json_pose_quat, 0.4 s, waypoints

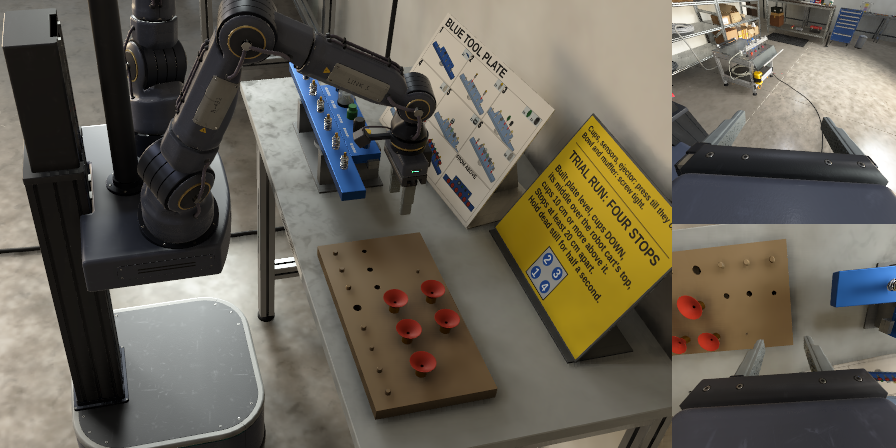R 467 -292 116, 0 1 -100, 0 100 1, 56. L -169 475 297, -86 -32 -41, -35 94 0, 110. Base. Camera -10 -1421 1102, 23 72 -66, 97 -25 6
{"right": {"position": [0.467, -0.292, 0.116], "rotation": [0.000, 0.002, 1.000, 0.005], "gripper": 0.056}, "left": {"position": [-0.169, 0.475, 0.297], "rotation": [0.535, 0.148, -0.826, 0.096], "gripper": 0.110}, "base": [0.000, 0.000, 0.000]}

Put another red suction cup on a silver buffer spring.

{"right": {"position": [0.486, -0.450, 0.081], "rotation": [0.001, 0.003, 1.000, 0.000]}}
